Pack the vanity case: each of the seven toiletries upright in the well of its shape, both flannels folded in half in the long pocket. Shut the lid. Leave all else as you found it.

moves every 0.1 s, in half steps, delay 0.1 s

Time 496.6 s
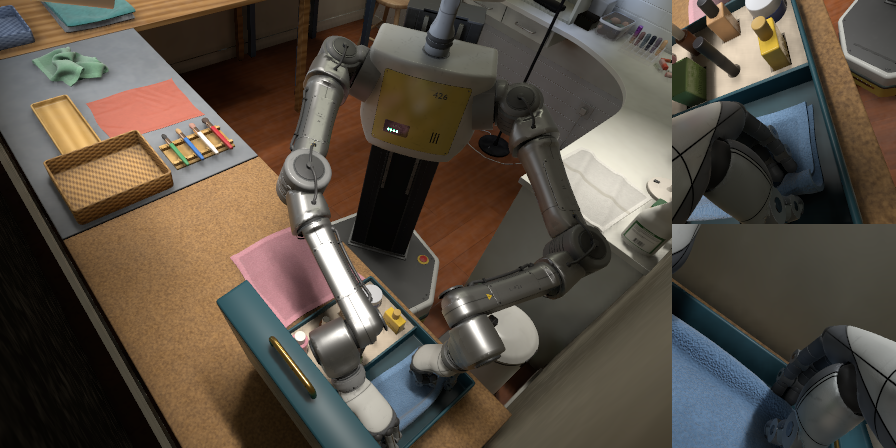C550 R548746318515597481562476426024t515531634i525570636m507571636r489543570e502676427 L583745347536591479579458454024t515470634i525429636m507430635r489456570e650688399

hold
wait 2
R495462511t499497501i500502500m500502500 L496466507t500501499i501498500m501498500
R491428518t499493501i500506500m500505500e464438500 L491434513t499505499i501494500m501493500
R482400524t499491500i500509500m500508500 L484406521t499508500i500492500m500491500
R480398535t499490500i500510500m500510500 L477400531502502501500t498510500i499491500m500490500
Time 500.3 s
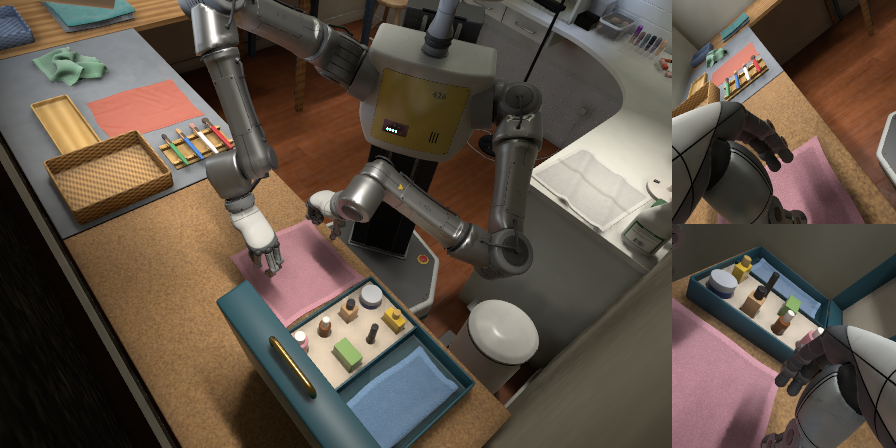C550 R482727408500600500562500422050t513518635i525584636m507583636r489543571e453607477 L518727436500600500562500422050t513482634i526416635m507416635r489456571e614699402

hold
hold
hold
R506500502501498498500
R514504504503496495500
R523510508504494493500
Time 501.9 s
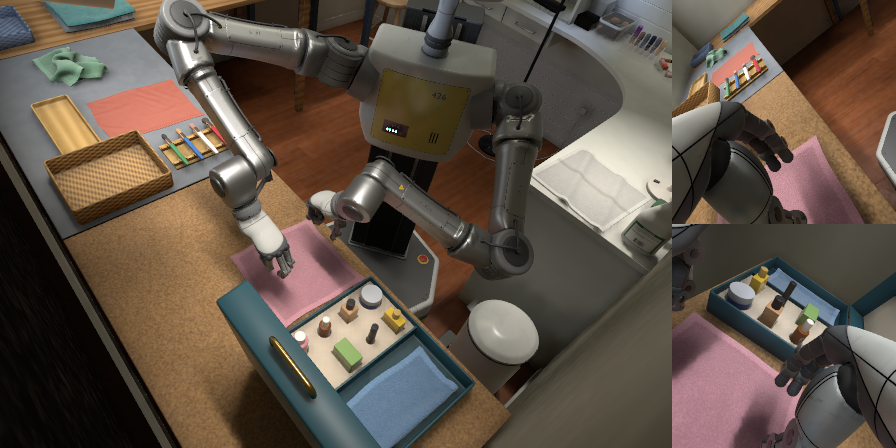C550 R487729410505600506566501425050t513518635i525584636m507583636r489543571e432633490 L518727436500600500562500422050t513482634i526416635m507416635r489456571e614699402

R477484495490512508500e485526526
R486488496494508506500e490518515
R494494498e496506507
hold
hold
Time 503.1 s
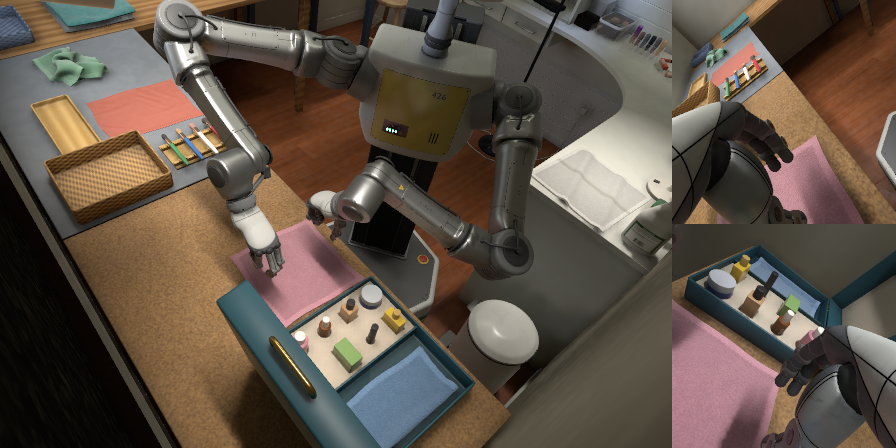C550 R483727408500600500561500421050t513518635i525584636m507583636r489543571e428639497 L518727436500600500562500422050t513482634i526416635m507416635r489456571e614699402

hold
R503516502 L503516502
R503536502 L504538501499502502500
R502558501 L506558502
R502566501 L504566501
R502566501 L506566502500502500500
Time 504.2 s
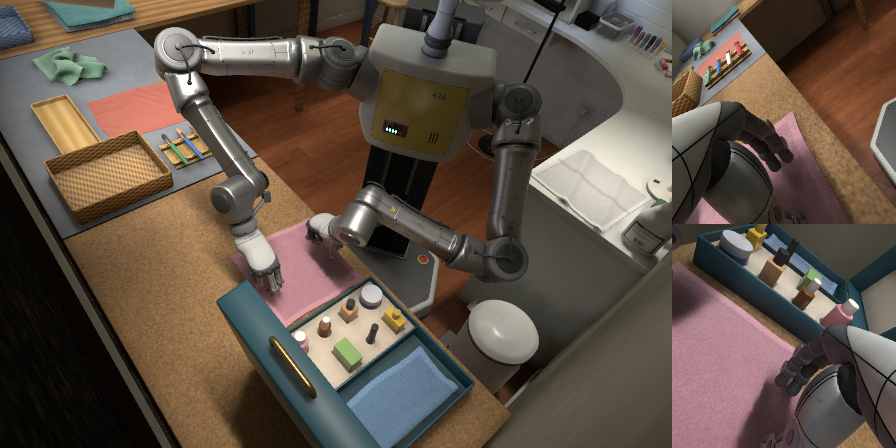C550 R483748408500600501561500421050t513518635i525584636m507583636r489543571e427653492 L519748436500600500561500421050t513482634i526416635m507416635r489456571e618711407

L502516501
R503504502
Rt500501499m500501500
hold
Rt501505500i500498500m500498500 Lt500497500i500501500m500501500
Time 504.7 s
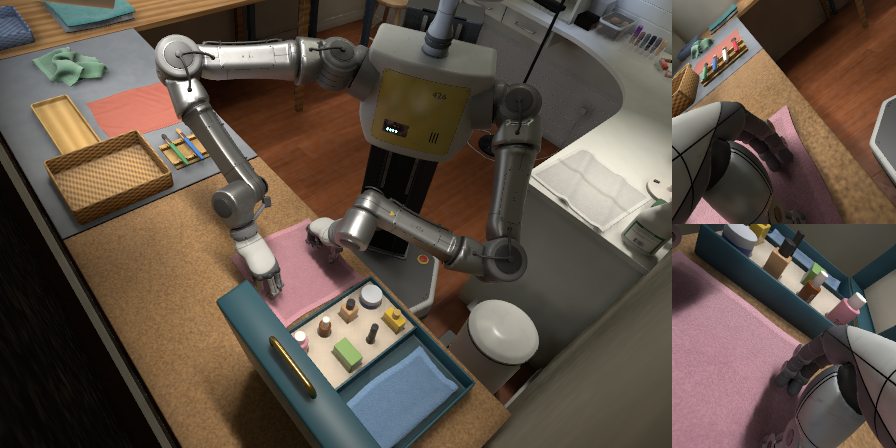C550 R483751408500600499561500421050t513517634i525584636m507583635r489543571e427657492 L519751436500600500561500421049t513482634i526417635m507417635r489456571e618713408

Ri500495500m500495500 Lt501494500i500504500m500505500
hold
Rt501506500i500494500m500495500 Lt501495500i500505500
Ri500494500m500495500 Lt501496500i500505500m500505500
Ri500494500m500494500 Lt501496500i500505500m500505500
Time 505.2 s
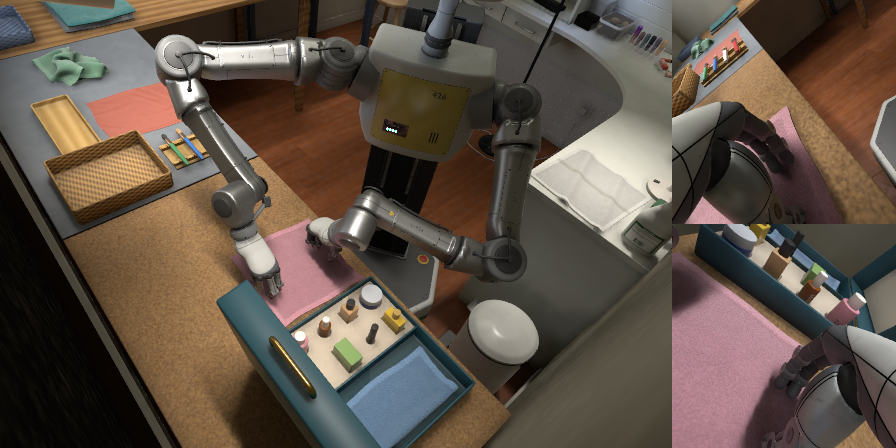C550 R483751408500600499561499421044t514520635i525580636m507580636r489543571e427657492 L519751436499600500561500421043t514478634i526419635m507419635r489456571e618713408

Rt501506500i500493500m500494500 Lt501496500i500505500m500505500
Ri500493499m500494499 Lt501496500i500506500m500506500
Rt501507499i500492499m500494499 Lt501496500i500506500m499506500
Rt501507499i500492499m500494499 Lt501495500i499507500m499502499
Rm500495500 Lt501495500i499507499
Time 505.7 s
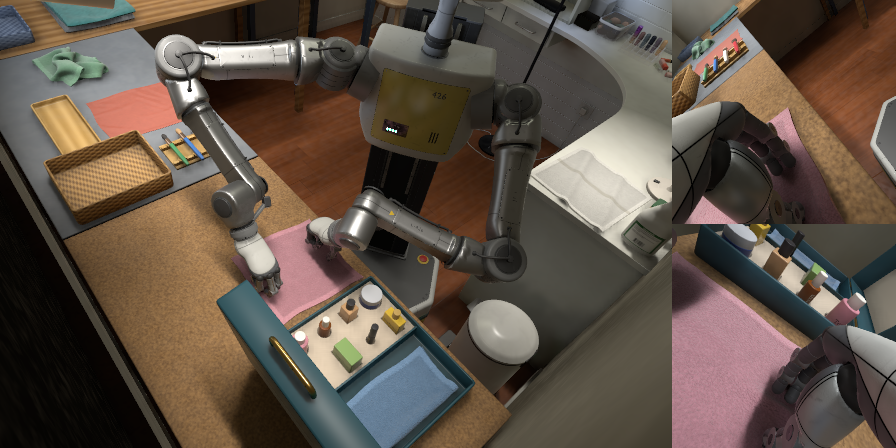C550 R483751408500600499561499421033t514524635i526573636m507572635r489543571e427657492 L519751436499600500561500421035t515474634i526423636m507422636r489456571e618713408

Rt501506500i500494500m500495500 Lt501495500i500508499
Rt501506500i500494500m500495500 Lt501495500i500504499
Rt501506500i500493500m500494500 Lt501494499
Rt501507500i500492499m500494500
Rt501507500i499497499m500494500 Lt501494499
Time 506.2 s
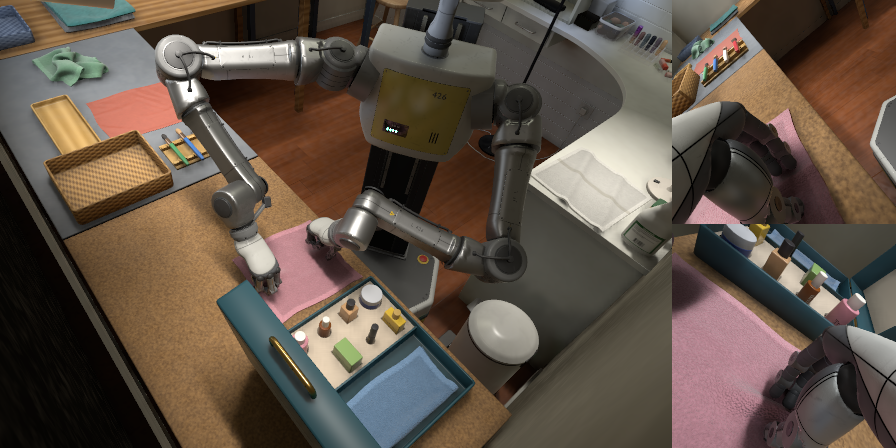C550 R483751408500600499561499421021t515529635i526568637m507565636r489543571e427657492 L519751436500600500561500421030t515470635i526425636m507422635r489456571e618713408

Rt501508500m500494500 Lt501496500i499502500
Rt502509499m500494499 Lt501496500
Rt501505499m500493499 Lt501496500
Rm499493499 Lt501495500
Rm499494500 L503502499500500500500
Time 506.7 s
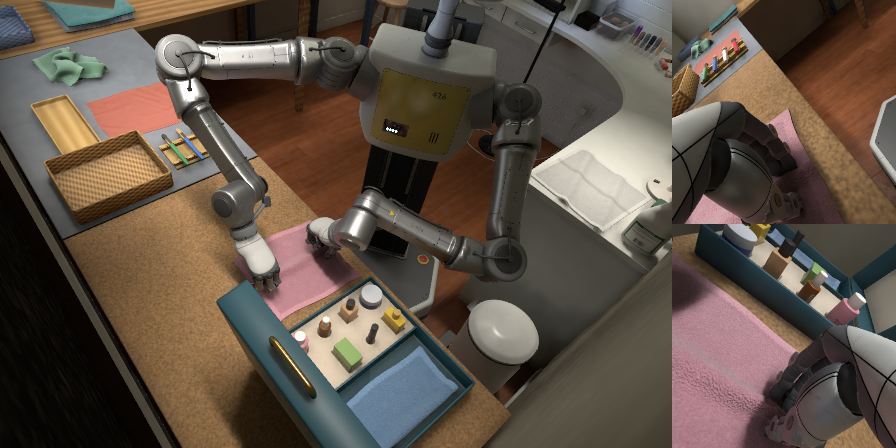C550 R483751408500600499561500421013t515532636i525566636m507557636r489543571e427656492 L519751436500600500561500421026t516466635i526426636m506422635r489456571e618713408

Rt501506498m500498499 Lt501494499
Rt501511497i500496499m500497498r500500499 Lt501493499
Rt502514497i500495499m500495497r500500497
Rt502515496i499494498m499494497
Rt501513496r500500497 Lt501495499
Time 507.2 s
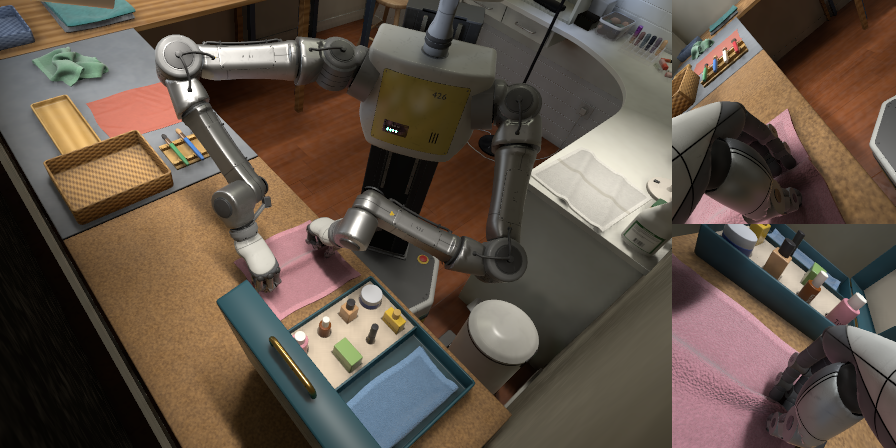C550 R483751408500600499561500421006t516537634i525563635m507555635r489543569e427657492 L519751436500600500561500421022t516462635i526425636m506422635r489456571e618712408

Rt501513496r500500497
Rt501512496r500500497 Lt501495500
Rt501512497r500500497
Rt501511497r500501497 Lt501496500
Rt501511497r500501497 Lt501494499
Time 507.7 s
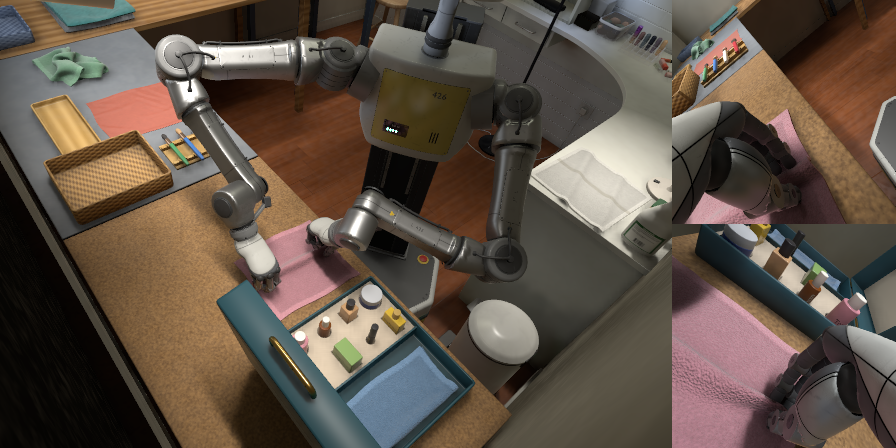C550 R483751408500600499561500421003t517539634i525561634m507556635r489543565e427657492 L519751436500600500561500421019t517459635i526425636m506422635r489456571e618712408

Rt501511497i500498500r500501497 Lt501493499
Rt501511497r500501498 Lt501496498i500504499
Rt501512496 Lt501491497i500507499m500503500r500500499
Rt501512496i500497499m499493497r500502499 Lt501488496i499509498m500506499r500500497
Rt501512496 Lt501488496
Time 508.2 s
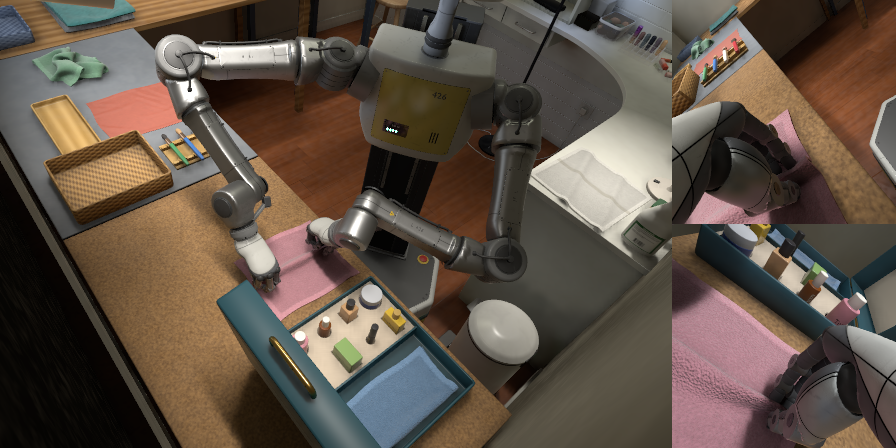C550 R483751408500600499561500421003t517539634i525561635m507556636r489545561e427657492 L519751436500600500561500421012t518453634i526427636m506424635r489456570e618712408

R502502501t501512496 Lt500492497r500500497
Rt501512496 Lt500494498r500500497
Rt501512496 Lt500495498r500500497
Rt501512496 Lt500495498m500502499r500500497
Rt501512496 Lt500495498i499506499r500499497
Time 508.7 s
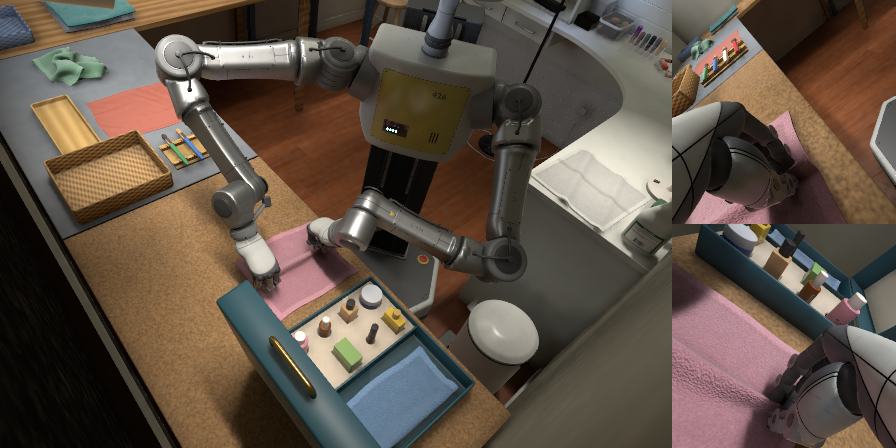C550 R483751408500600499561500421002t517540634i525560634m506556636r489547560e427657492 L519751436499600500561500421004t519448632i525429635m506427635r489456565e618713408

Rt501512496 Lt500495498r500499497
Rt501512496 Lt500495498r500499497
Rt501512496 Lt500495498r500499498
Rt501512496 Lt500494498
Rt501512496 Lt500494498r500499499
Rt501512496 Lt500494498m500502500
Rt501512496 Lt500494498
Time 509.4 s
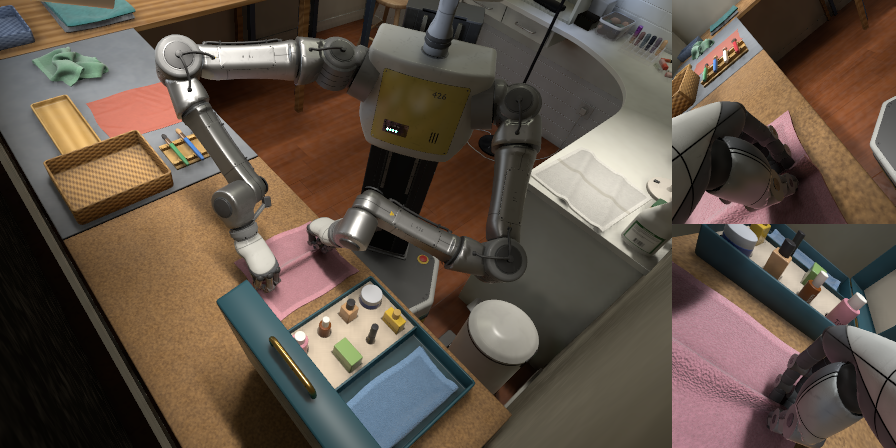C550 R483751408500600499561500421002t517540634i525560634m506556636r489547560e427657492 L519751436499600500561501421004t519448633i525429636m506427634r489454560e618713408

R502500501t501512496 Lt500494497
Rt501512496 L503500499t500494497i500507498m500503499
Rt501512497 Lt500494498
Rt501512497 Lt500494498
Rt501512496 Lt500494498
R502500501t501512496m500492496 Lt500494497
Rt501512496 Lt500494497
Rt501512496 Lt500494498
Rt501512496 Lt500494498
Rt501512496 Lt500494498
Rt501512496 Lt500494498
R502496501t501512496 L503496502t500494498
R503480502t501512496 L502478501t500494498
R503460502t501512496 L502460501t500494497
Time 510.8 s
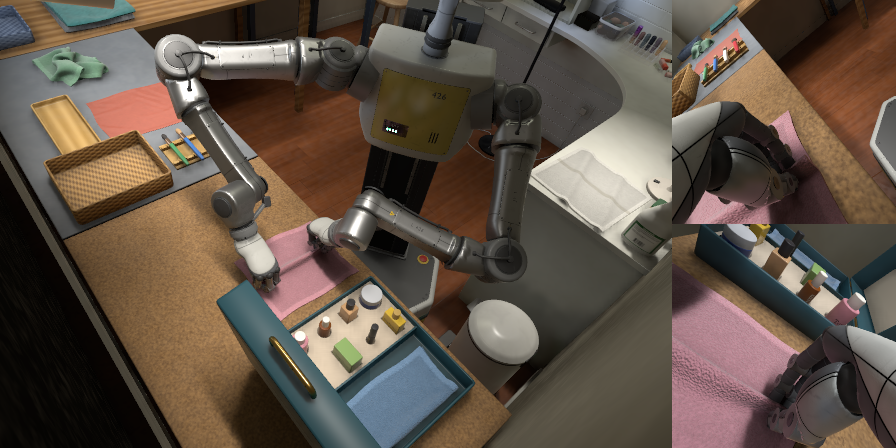C550 R483751408500600500561500421002t517540634i525560634m507556636r489547560e427656492 L519751436500600500561500421003t519448633i526430635m507428634r489454560e618712408

R503442502t501512496e505450503 L502442501t500494497
R502432504t501512496 L503432502t500494497
R503420502t501512496 L503420502500496500500t500494498
R503410502t501512496 L502412501500492500500t500494498
R504402501t501512496 L502404501500490500500t500494498
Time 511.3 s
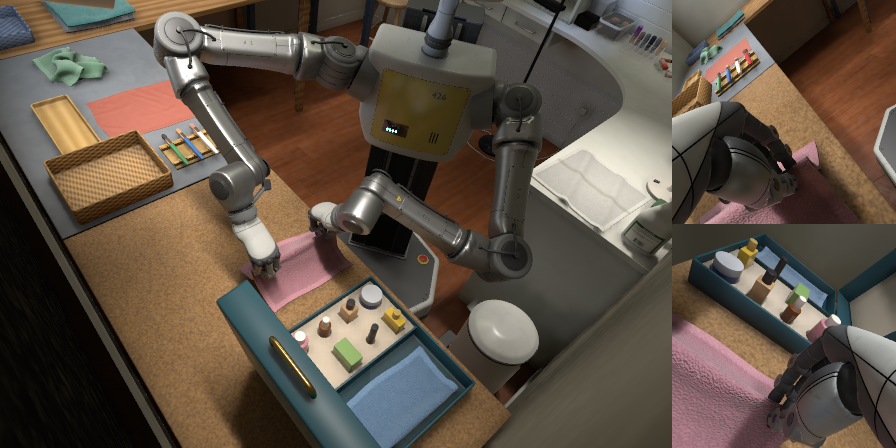C550 R483734408500600499561499421002t517540634i525560634m507556636r489547560e427645495 L519734436500600500563500422003t519448633i526430635m507429634r489454560e617705404

R503396502t501512496 L503398502500490500500t500494498
R503394502t501512496 L503394502500490500500t500494498
R504394501t501512496 L503394499500488500500t500494498
R510396492t501512496e512458508 L507396493502488501500t500494498
R518402480t501512496e517460489 L517404482502488501500t500494497
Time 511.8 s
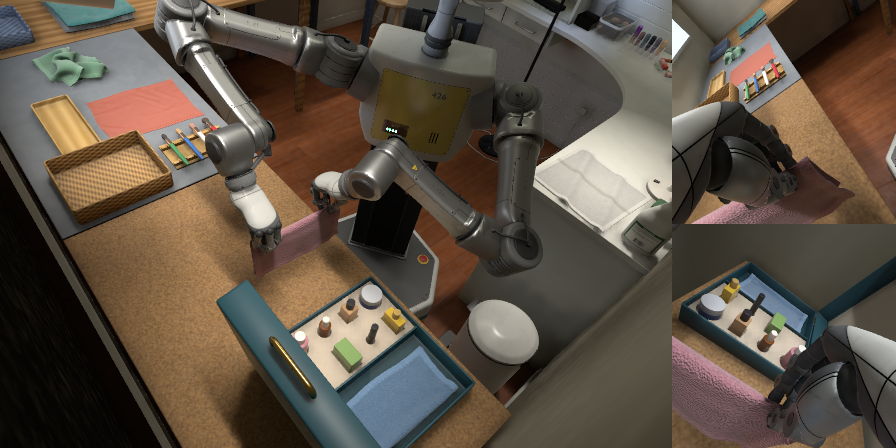C550 R483708408500600499561499421002t517540634i525560634m507556636r489547560e429632502 L519708436499600499570500428002t519448633i526430635m507429634r489454560e614691399

R530420458t501512496 L532422459500488500500t500494497
R546444437t501512496 L545444439500488500500t500494497
R556470422502498501500t501512496 L553470422501488498500t500494498
R560488415500498500500t501512496 L558490416501490498500t500494498
R559500417t501512496e543498401 L558500416500492500500t500494498
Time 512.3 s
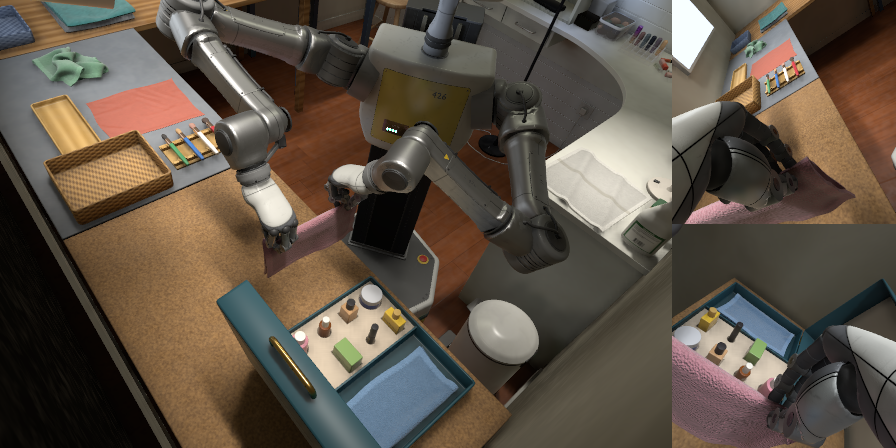C550 R493693394500600500562500421002t517540634i525560634m507556636r489547560e435625491 L529693422500600500577500436002t519448633i526430635m507429634r489454560e623680396

R559500417t501512496e548500405 L558500419500492500500t500494498
R559500417497498501500t501512496e553504405 L558500419500490500500t500494498
R560500415t501512496e556510407 L560502420498492499500t500494498
R559500414t501512496e561512411 L559502417498492499500t500494497
R559500414t501512496 L558500416500492500500t500494497
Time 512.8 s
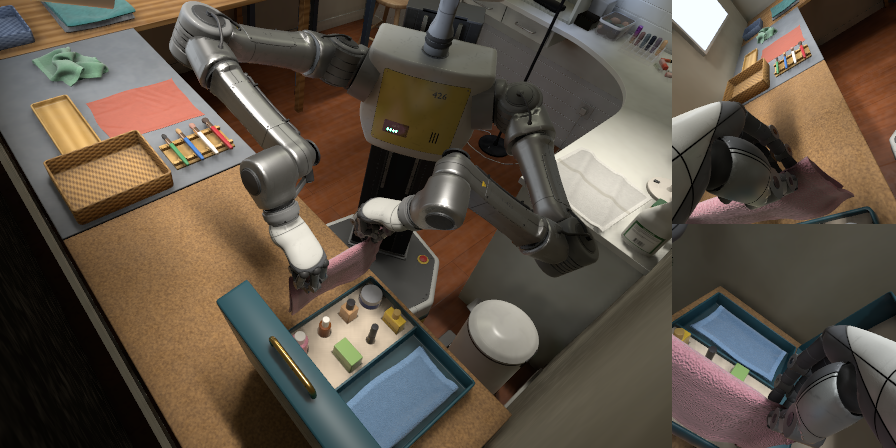C550 R508694372500600501563500422002t517540634i525560634m507556636r489547560e447625468 L543694400499600500581501442002t519447633i526430635m507429634r489454560e638680396

R558502416t501512496 L558500419500492500500t500494498
R559502417497498501500t501512496 L558500419498492499500t500494498
R558510419t501512496 L557508420498492499500t500494498
R557518420t501512496e580538426 L556518422498492499500t500494498
R555532426t501512496e581544431 L554530428t500494498
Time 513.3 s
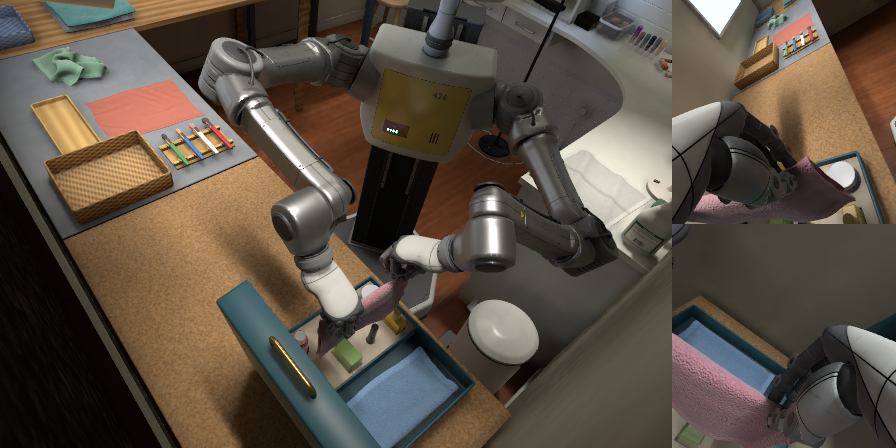C550 R523695350500600501564500423002t517540634i525560634m507556636r489547560e464630448 L558695378499600501585501448002t519448633i526430635m507429634r489454560e649680397

R552540436t501512496e577550438 L553538437t500494497
R540540450t501512496e563550451 L543538452t500494497
R529530464t501512496e550540464 L530530465t500494497
R514518483t501512496e529530478 L514516483t500494498
Rt501512496e514514490 Lt500494498
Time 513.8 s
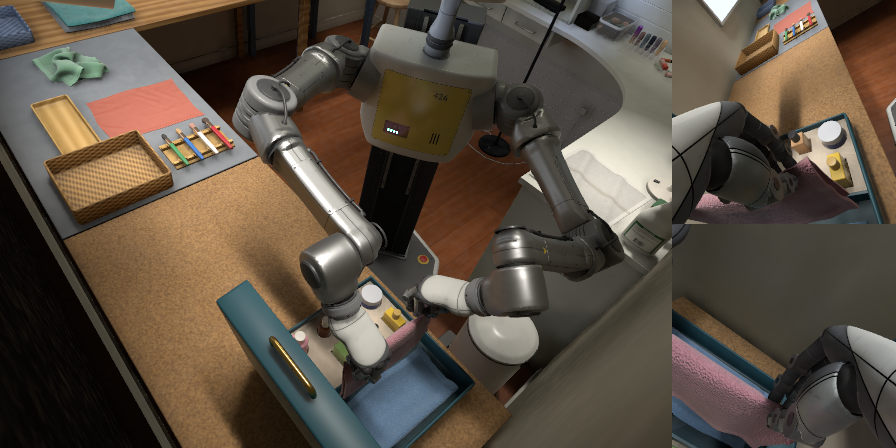C550 R534704336500600501564501423002t517540634i525560634m507556636r489547560e481640435 L569704364499600500586501449002t519448632i526430635m507429634r489454560e654682398

R496498502t501512496 Lt500494498
Rt501512496 Lt500494498
Rt501512496 Lt500494498
Rt501512496 L501498503t500494498
R498500503t501512496 Lt500494497
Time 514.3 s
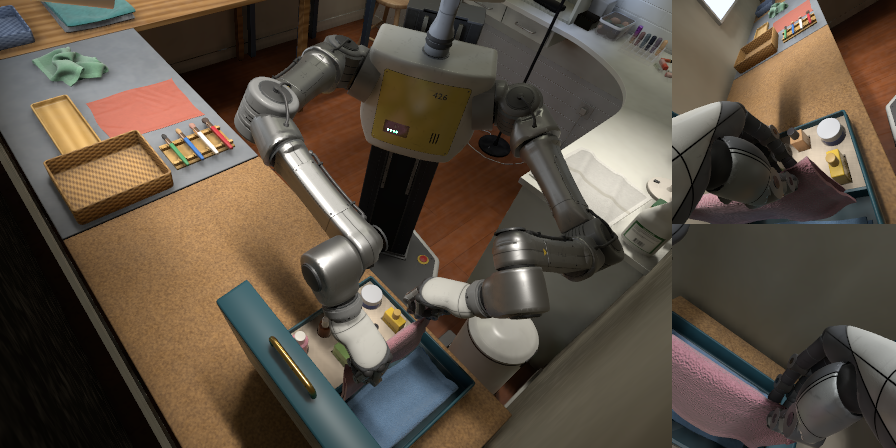C550 R534704335500600500563500423002t517540634i525560634m507556636r489547560e482640434 L569705364500600500586500449002t519447633i526430635m507429634r489454560e654682398

R494498506t501512496 Lt500494497
Rt501512496 L497498505t500494497
Rt501512496 Lt500494498
Rt501512496 L498498503t500494498
Rt501512496 Lt500494498
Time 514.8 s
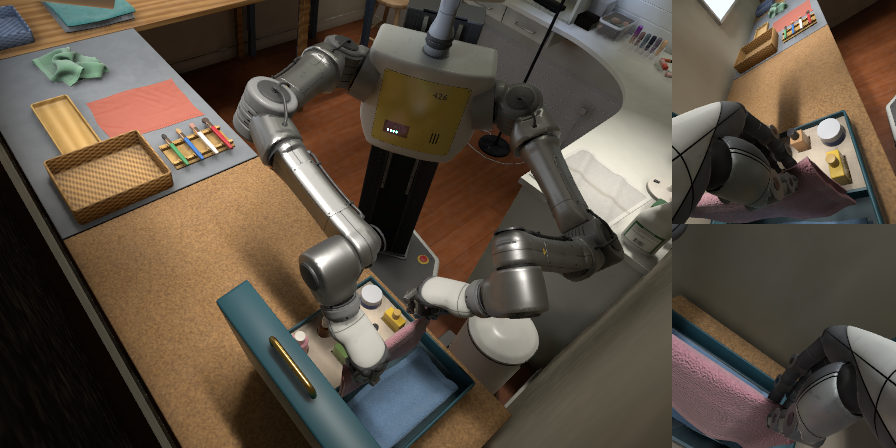C550 R533704335500600500563500423002t517540634i525560634m507556636r489547560e481640434 L569705364500600500586500449002t519448633i526430635m507429634r489454560e654683398

Rt501512496 Lt500494498
Rt501512496 Lt500494498
Rt501512496 Lt500494498
Rt501512496 Lt500494497
Rt501512496 Lt500494497
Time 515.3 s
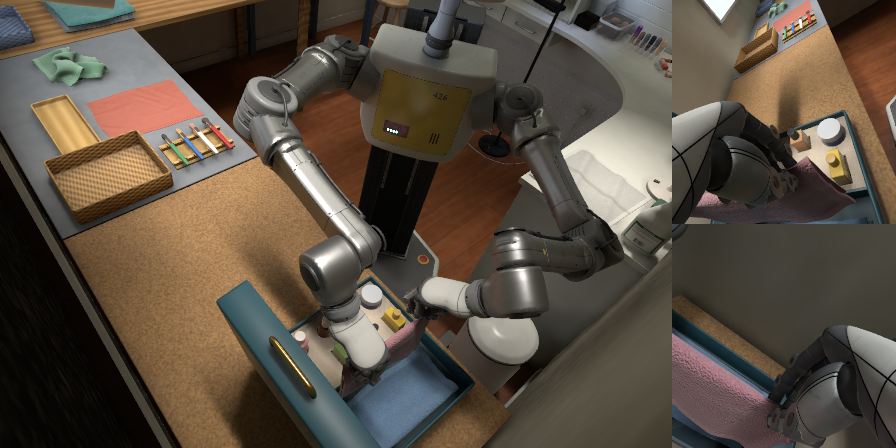C550 R533704335500600500563500423002t517540634i525560634m507556636r489547560e481640434 L569705364500600500586500449002t519447633i527430635m507429634r489454560e654683398

Rt501512496 Lt500494497
Rt501512496 Lt500494498
Rt501512496 Lt500494498
Rt501512496 Lt500494498
Rt501512496 Lt500494498
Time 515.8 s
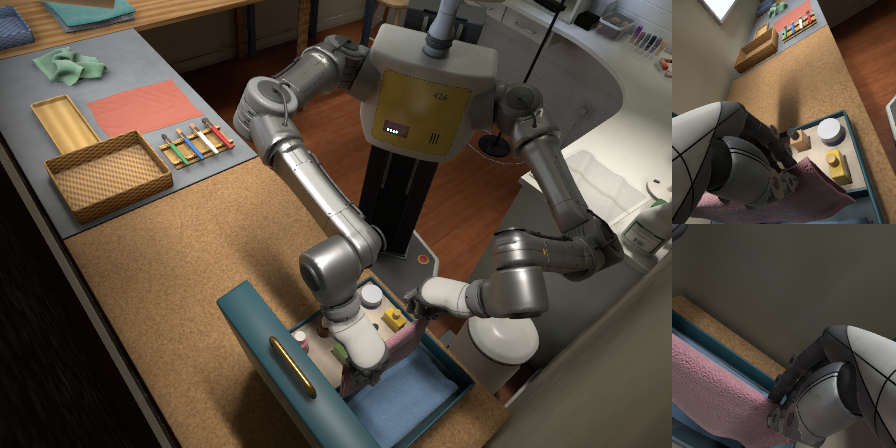C550 R533704335500600500563500423002t517540634i525560634m507556636r489547560e481640434 L569705364500600500586500449002t519448633i526430635m507429634r489454560e654683398

Rt501512496 Lt500494498
Rt501512496 Lt500494498
Rt501512496 Lt500494497
Rt501512496 Lt500494497
Rt501512496 Lt500494497
Rt501512496 Lt500494498
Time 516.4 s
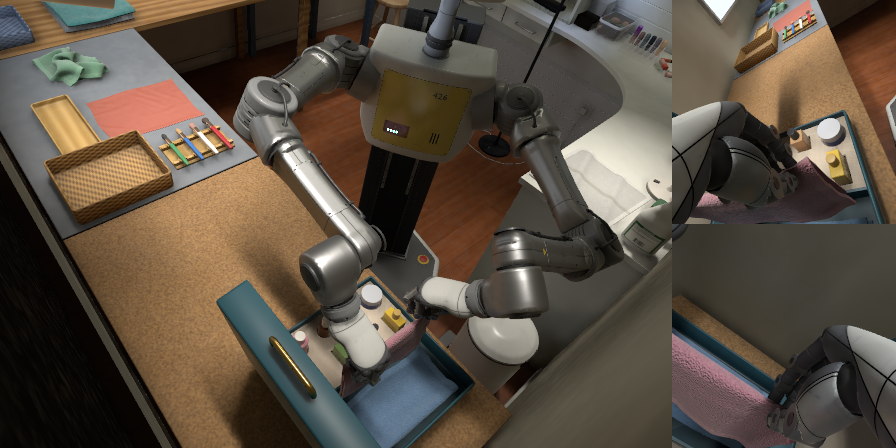C550 R533704335500600500563500423002t517540634i525560634m507556636r489547560e481640434 L569705364500600500586500449002t519448633i526430635m507429634r489454560e654683398

Rt501512496 Lt500494498
Rt501512496 Lt500494498
Rt501512496 Lt500494498
Rt501512496 Lt500494498
Rt501512496 Lt500494498
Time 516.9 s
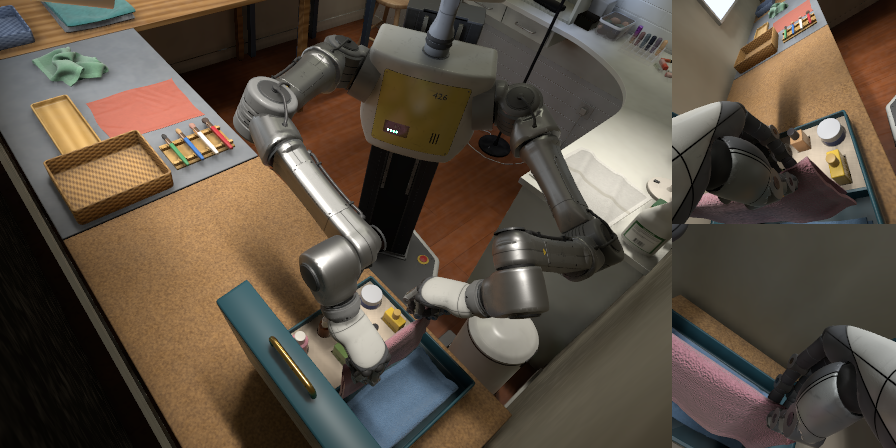C550 R533704335500600500563500423002t517540634i525560634m507556636r489547560e481640434 L569705364500600500586500449002t519448633i526430635m507429634r489454560e654683398

Rt501512496 Lt500494497
Rt501512496 Lt500494497
Rt501512496 Lt500494497
Rt501512496 Lt500494498
Rt501512496 Lt500494498
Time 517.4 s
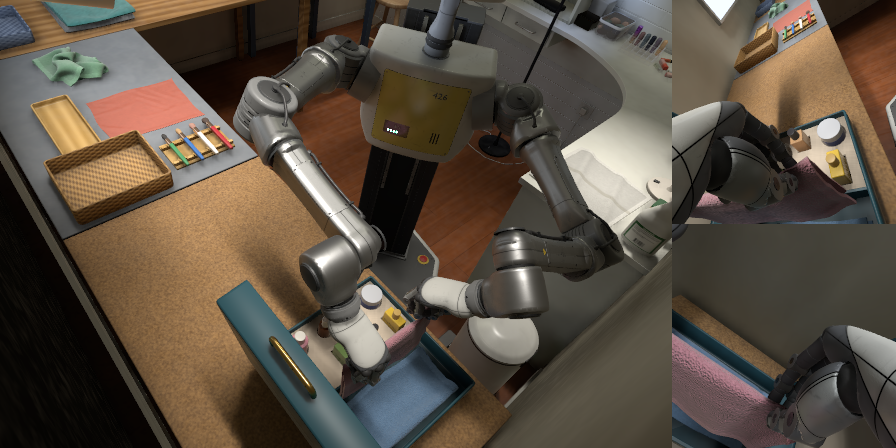C550 R533704335500600500563500423002t517540634i525560634m507556636r489547560e481640434 L569705364500600500586500449002t519448632i526430635m507429634r489454560e654683398

Rt501512496 Lt500494498
Rt501512496 Lt500494498
Rt501512496 Lt500494498
Rt501512496 Lt500494498
R501502503t501512496 L501500503t500494497
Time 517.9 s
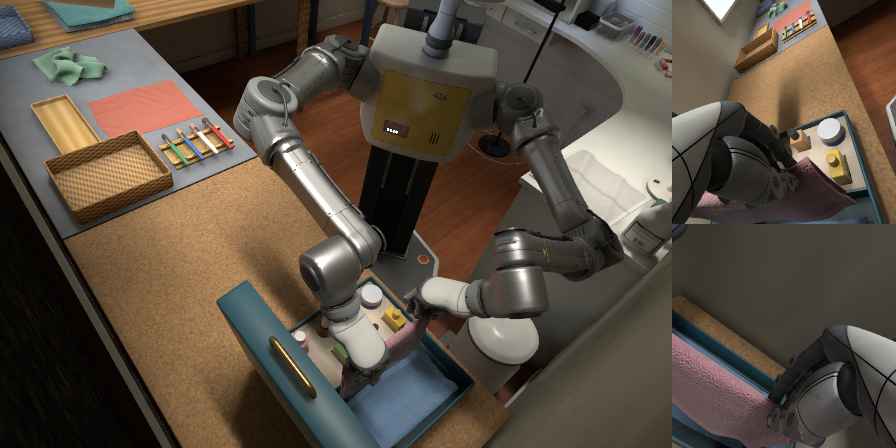C550 R533704335500600500563500423002t517540634i525560634m507556636r489547560e481640434 L569705364500600500586500449002t519447633i527430635m507429634r489454560e654683398

R499518504t501512496 L499516504t500494497
R498536503t501512496 L498536503t500494497
R498550503t501512496 L498552503t500494498
R499558502t501512496 L499556502t500494498
R503558499498500499500t501512496 L504558498498500496500t500494498
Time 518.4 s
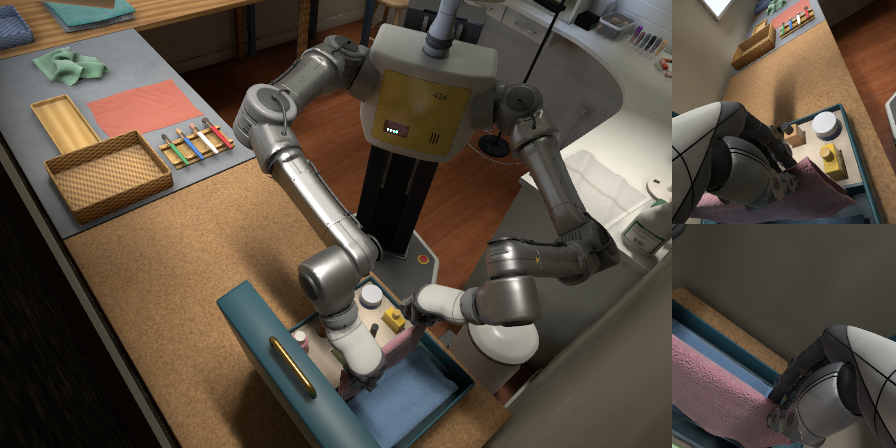C550 R533712335500600500563500423002t517540634i525560634m507556636r489547560e481644434 L569713364499600500586500449002t519448633i526430635m507429634r489454560e654686399

R509556494495500497500t501512496e514544485 L507556493496500492500t500494498
R516552487494500494500t501512496e523548484 L513552484492500487500t500494498
R519548479493500493500t501512496e527552484 L519546479491500485500t500494498
R524542475490500493500t501512496e531554482 L522540474489500483500t500494497
R524538475488500492500t501512496e530550486 L522538474488500482500t500494497
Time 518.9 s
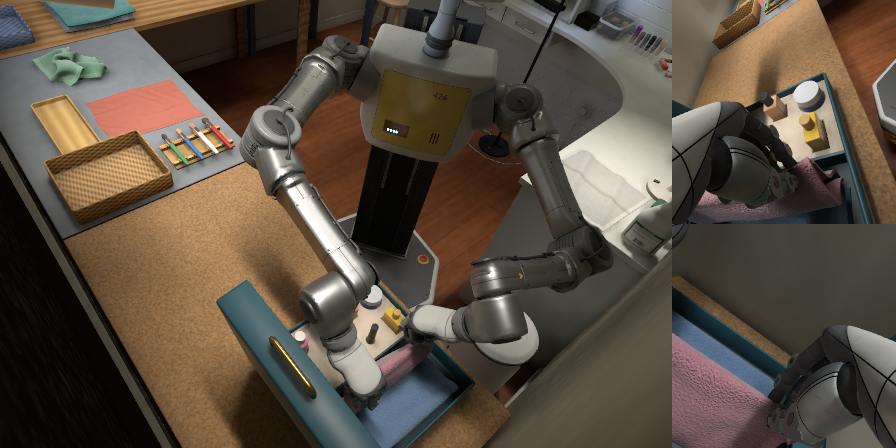C550 R537726331504600496563494423002t517540634i525560634m507556636r489547560e484654431 L572727360509599495586490449002t519448633i526430635m507429634r489454560e654691400

R524536475488500492500t501512496 L522536474488500482500t500494497
R522534474488500492500t501512496 L521534475489500481500t500494498
R520530477490500493500t501511496 L517532478489500481500t500493498
R518530483493500493500t501511496 L515530481489500483500t500493498
R517526485493500493500t501511496 L514526483490500486500t500493498
